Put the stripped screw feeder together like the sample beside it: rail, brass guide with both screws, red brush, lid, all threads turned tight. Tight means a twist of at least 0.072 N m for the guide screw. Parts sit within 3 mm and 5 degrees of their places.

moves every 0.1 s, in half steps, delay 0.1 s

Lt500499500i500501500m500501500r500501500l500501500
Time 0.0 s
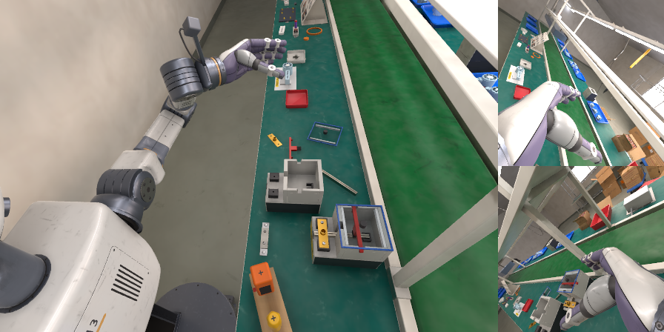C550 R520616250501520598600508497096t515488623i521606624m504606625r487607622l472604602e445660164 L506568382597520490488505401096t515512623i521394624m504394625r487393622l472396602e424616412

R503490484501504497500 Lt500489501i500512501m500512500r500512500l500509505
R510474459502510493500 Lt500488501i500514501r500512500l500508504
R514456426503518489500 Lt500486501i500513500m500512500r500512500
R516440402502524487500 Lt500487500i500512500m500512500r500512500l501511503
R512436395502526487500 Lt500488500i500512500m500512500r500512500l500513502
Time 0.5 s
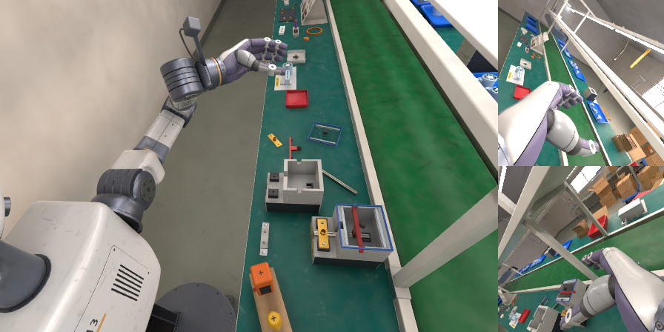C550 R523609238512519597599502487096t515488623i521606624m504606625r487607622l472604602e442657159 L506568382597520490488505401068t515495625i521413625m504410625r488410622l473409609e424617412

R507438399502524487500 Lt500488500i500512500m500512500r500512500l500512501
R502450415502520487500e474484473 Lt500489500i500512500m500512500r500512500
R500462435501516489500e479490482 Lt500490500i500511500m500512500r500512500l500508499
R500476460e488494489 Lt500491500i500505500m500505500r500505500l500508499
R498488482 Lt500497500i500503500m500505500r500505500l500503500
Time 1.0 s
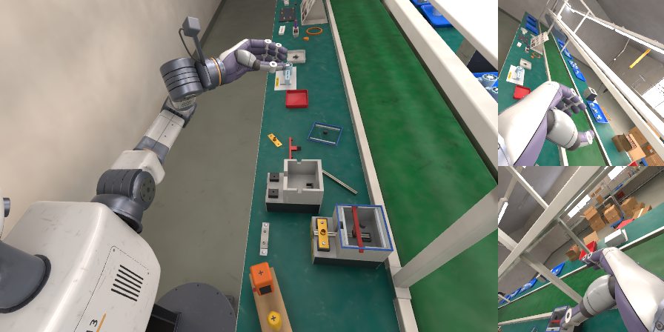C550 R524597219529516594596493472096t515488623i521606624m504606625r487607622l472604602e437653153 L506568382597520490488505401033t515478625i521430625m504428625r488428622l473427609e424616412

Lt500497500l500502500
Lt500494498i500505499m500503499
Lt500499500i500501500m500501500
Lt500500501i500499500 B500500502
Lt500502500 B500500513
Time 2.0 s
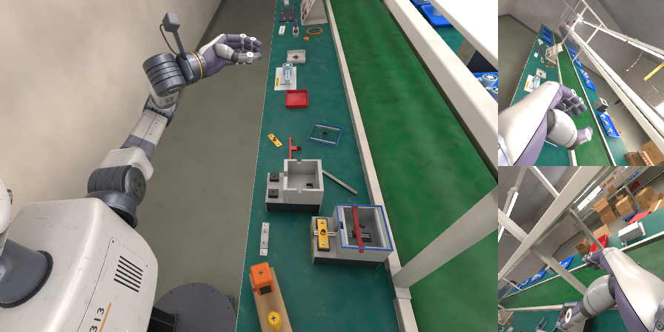C550 R531597240513516598599493488096t515488623i521606624m504606625r487607622l472604602e455653161 L487568399598520505504505400029t515475624i521432625m504431625r488431622l473429609e402617416

B500500523
hold
hold
hold
hold
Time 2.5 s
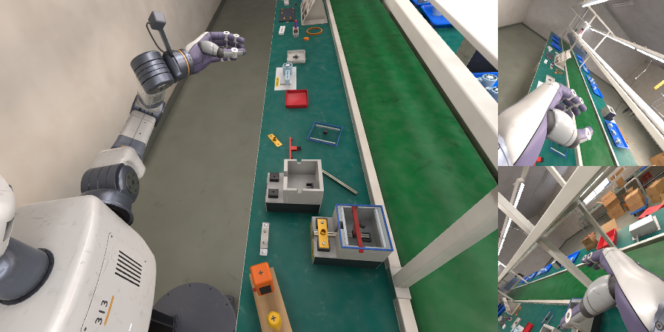C550 R532597246510516598599493491096t515488623i521606624m504606625r487607622l472604602e460653164 L482568402597520509508505400028t515475625i521432625m504431625r488431622l473429609e396617416

hold
hold
L501502504
L505508509499500503500
L509516520496498508500
L514524529493498511500e506512498
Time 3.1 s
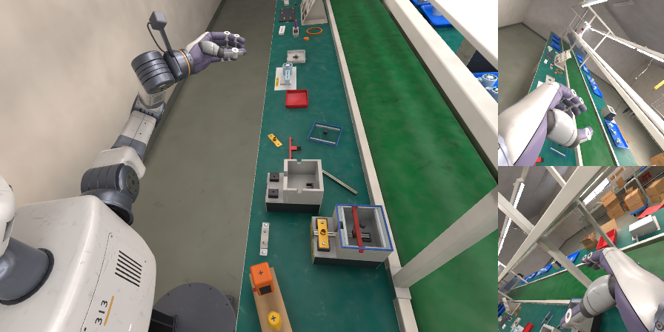C550 R532597246510516598599493491096t515488623i521606624m504606625r487607622l472604602e460653164 L483569404597521509508505400028t515475625i521432625m504431625r488431622l473429609e396617416

L519534538492498515500e514524498
L523544543491498518500e516530497
L529556549490498522500e518532496
L536566551489500525500e519532494
L543578549488504527500e527538491
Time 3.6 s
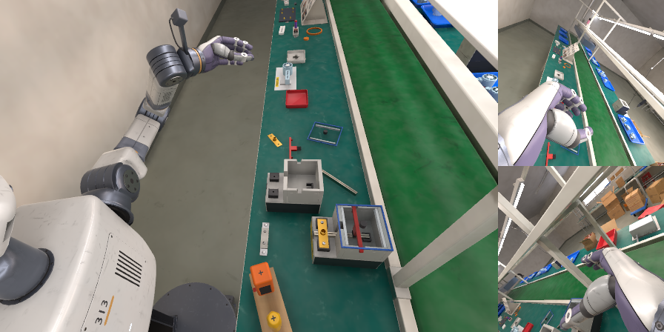C550 R532597246510516598599493491096t515488623i521606624m504606625r487607622l472604602e460653164 L488579414593536508510499400028t515475625i521432625m504431625r488431622l473429609e400624415

L550588545487506532500e535542491
L559600538487510536500e542542488
L566606529487514538500e550540486
L574612514490518539500e556538484
L579616497492522540500e563536481
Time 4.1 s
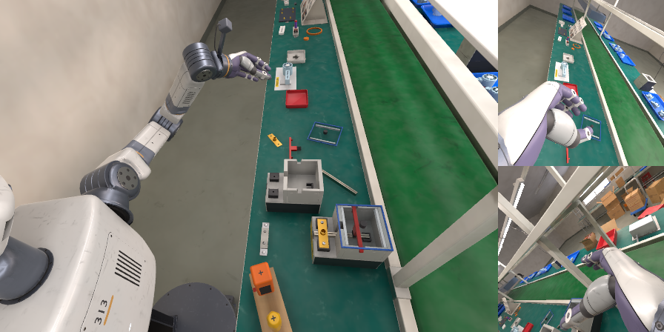C550 R532597246510516598599493491096t515488623i521606624m504606625r487607622l472604602e460653164 L501603423579561496503489401028t515475625i521432625m504431625r488431622l473429609e410634412

L585618483495528542500e570530477
L588616467495532544500e576522475
L589610452499536542500e581516471
L589600439504540543500e584508468
L587590431507542542500e586500466
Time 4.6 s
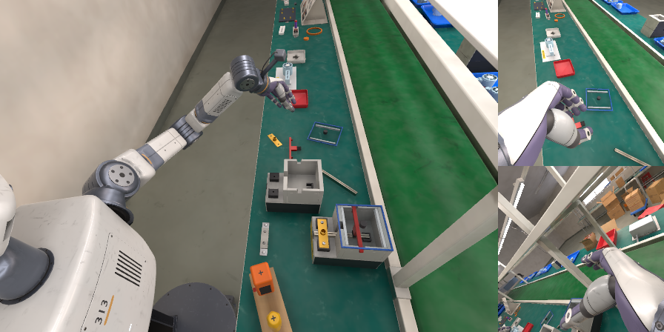C550 R532597246510516598599493491096t515488623i521606624m504606625r487607622l472604602e460653164 L521632415549584476482483403028t515475625i521432625m504431625r488431622l473429609e429639406

L583580425511544541500e587490463
L574566423515542539500e584482462
L566552426519542538500e582474461
L560540432522542535500e577468460
L554528440526540534500e571462460
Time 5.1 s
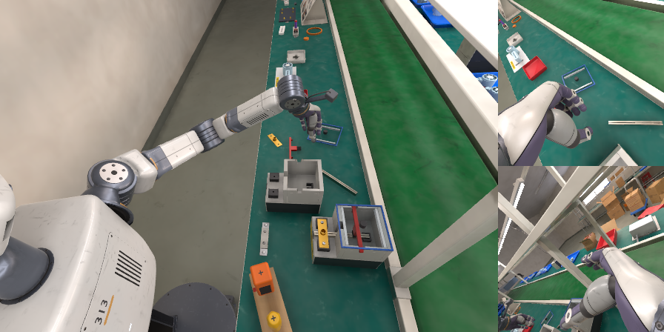C550 R532597246510516598599493491096t515488623i521606624m504606625r487607622l472604602e460653164 L537648399513596475457482411028t515475625i521432625m504431625r488431622l473429609e446636399

L548516448527536531500e567456459
L539502460528532529500e561452461
L534494468528530527500e553454462
L529486478526526523500e547456464
L524480484526522521500e539456466
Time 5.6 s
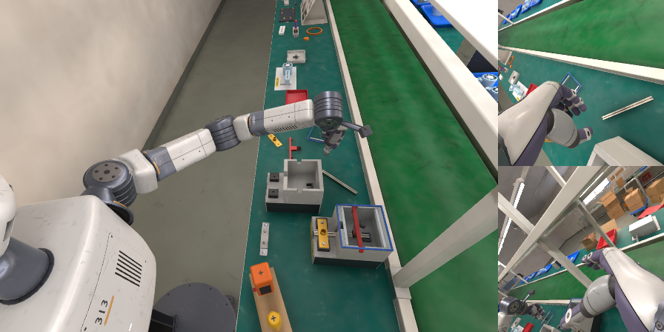C550 R532597246510516598599493491096t515488623i521606624m504606625r487607622l472604602e460653164 L547652388482598498436486424028t515475625i521432625m504431625r488431622l473429609e462625389

L520476491525518517500e531454473
L515474495521514514500e524460477
L512476498518510511500e522470478
L509478501516508510500e515476482
L507484502513506506500e511480488
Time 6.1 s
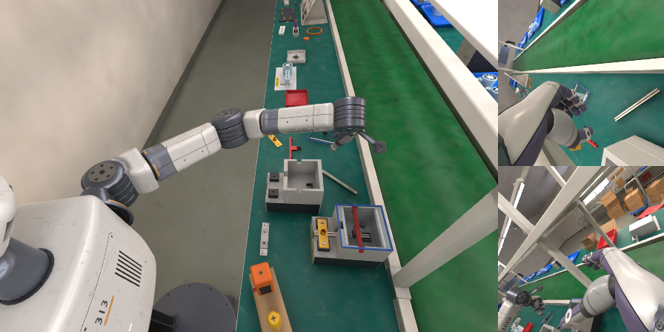C550 R532597246510516598599493491096t515488623i521606624m504606625r487607622l472604602e460653164 L551646387469593520428490432028t515475625i521432625m504431625r488431622l473429609e469616382

L504490501508504504500
L502494499
hold
hold
hold
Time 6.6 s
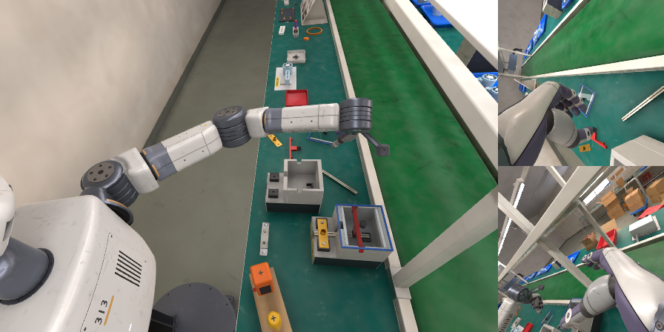C550 R532597246510516598599493491096t515488623i521606624m504606625r487607622l472604602e460653164 L552643388466590526426491434028t515475625i521432625m504431625r488431622l473429609e471613381

L500528500
L500558500
L500596500501500502500
L502616499
L499626498
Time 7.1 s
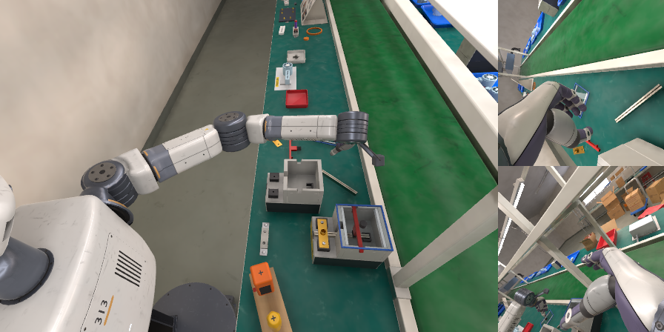C550 R532597246510516598599493491096t515488623i521606624m504606625r487607622l472604602e460653164 L552656388466590526426491433028t515475625i521432625m504431625r488431622l473429609e470618381

L500614500e494544496
L500590500e496536493
L500568500e498526492
L500536500
hold
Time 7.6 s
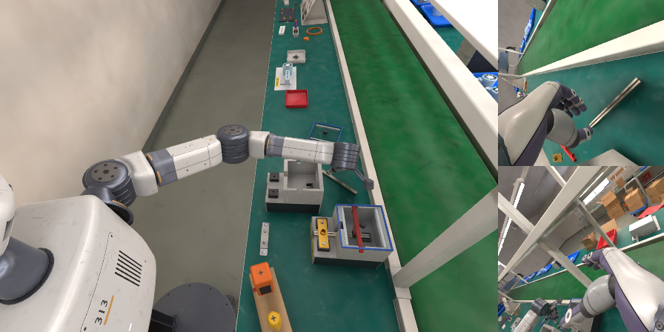C550 R533597246510516598599493491096t515488623i521606624m504606625r487607622l472604602e459653164 L552679387465590526426491433028t515475625i521432625m504431625r488431622l473429609e469629379

hold
L500500500
hold
L500510500500498500500t500496499i500501500m500501500r500503500l500503500
L500528500t501490498i500504499m500503499
L502542499t500496499i500501500m500501500r500502500
L502542499t501491498i500504499m500503499
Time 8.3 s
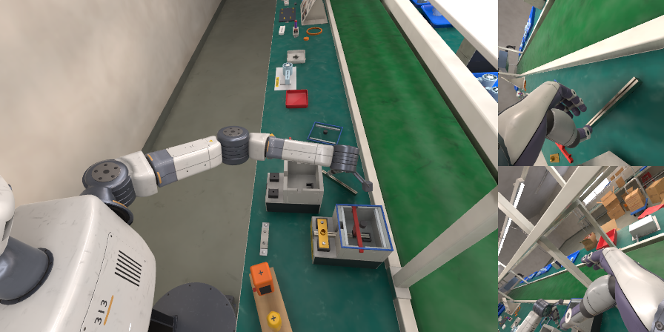C550 R532597246510516598599493491096t515488623i521606624m504606625r487607622l472604602e459653164 L552683388465590526426491433020t516469623i521434625m504433625r488434622l473431609e469631378

L502532499t499499501i500503501m500504500r500505500l500505500
L500524500m500504500
L500516500t499501502i500503501m500504501r500505500l500505500
L500508500t500497501i500506500m500504501r500505500l500505500
Lt500495500i500506500m500505500r500505500l500505500
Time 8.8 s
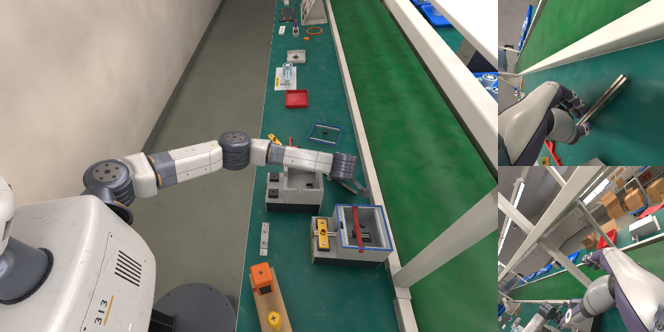C550 R532597246510516598599493491096t515488623i521606624m504606625r487607622l472604602e459653164 L552689388465590526427491433014t515467624i521437626m504438625r488439622l473437609e469633376

Lt500494499i500507499m500506499r500506500l500505500
Lt500499499i500507499m500506499r500506500l500505500
Lt501494498i500503499m500501499l500505500
Lt502485496i500506498m500501499
Lt502478492i500508496m500502498
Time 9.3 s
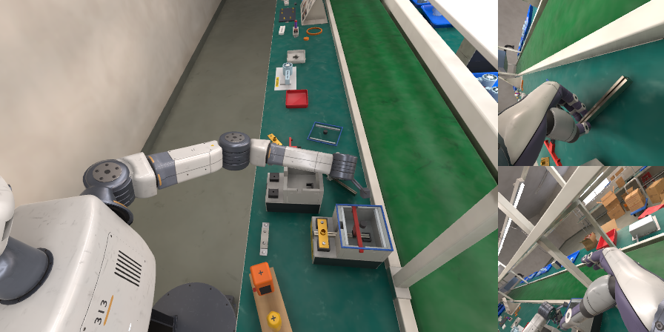C550 R532597246510516598599493491096t515488623i521606624m504606625r487607622l472604602e459653164 L552689388466590526426491433007t515466625i521444626m504444625r487447622l472445609e469633376

Lt502478492i499510496m500505498
Li499512495m500507497r500501500
hold
hold
L497500511501498497500
L492498526501494496500
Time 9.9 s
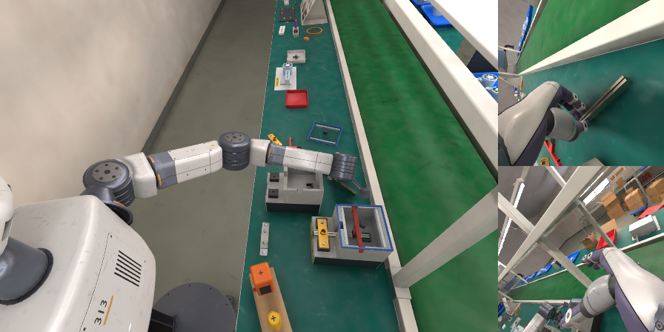C550 R532597246510516598599493491096t515488623i521606624m504606625r487607622l472604602e459653164 L552689388466590526426491433005t514462624i521443625m503442625r488449622l472446609e469633377

L485498551504488492500
L478498568505484490500t503483494i499511496
L479500564505486490500t503486495i499509497m501506498
L485502549504490492500t502490497i499507498m501504499
L492504528501494496500t500496499i500503499m500501499
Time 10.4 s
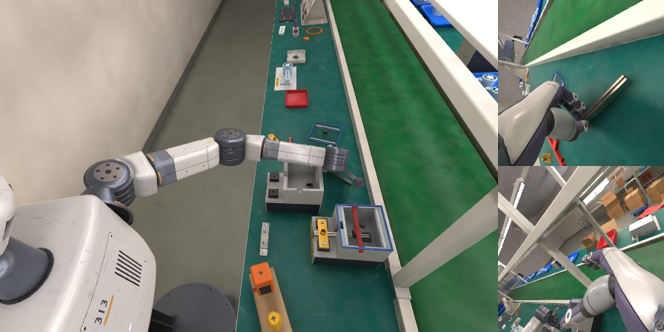C550 R532597246510516598599493491096t515488623i521606624m504606625r487607622l472604602e460653164 L548689400469592526433498426005t515462624i521442626m504442625r488449622l472446609e464634383

Lt499501500i500499500m499499500r500499500l500499500
Lt500502500i500497500m499496500r500496500l500496500
L499504503t500504500i500495500m500494500r500494500l500494500
Lt500512499i500488500m500490500r500487500l500488500
Lt500510500i500487500m501494500r500491499l500491500
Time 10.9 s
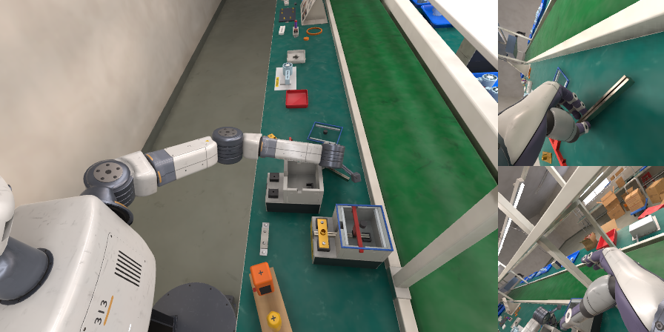C550 R532597246510516598599493491096t515488623i521606624m504606625r487607622l472604602e459653164 L547689402470592525434499425014t515467625i521440625m503437625r488444622l472441609e463634384

Lt500506500i500488500r500490500l500491500
Li501492500l500494500
L502490499
L500470500499500498500e498480513
L500458500494502494500i500502500e489478525
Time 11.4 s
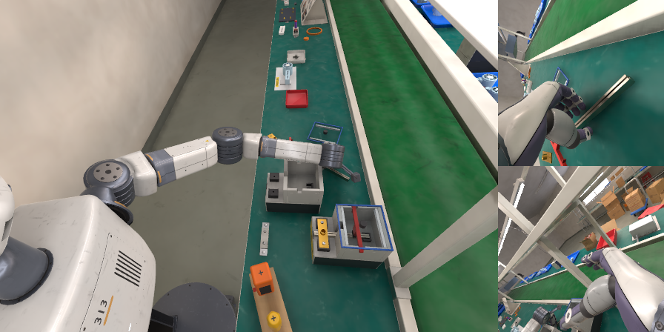C550 R532597246510516598599493491096t515488623i521606624m504606625r487607622l472604602e460653164 L547689402470592525434499425031t515475625i521426625m504432625r487432622l472429609e463633385

L499462503486504490500i500505500
L499474503476506485500i500505500
L501478502468506481500
L503482501466506480500
L504486501468506481500
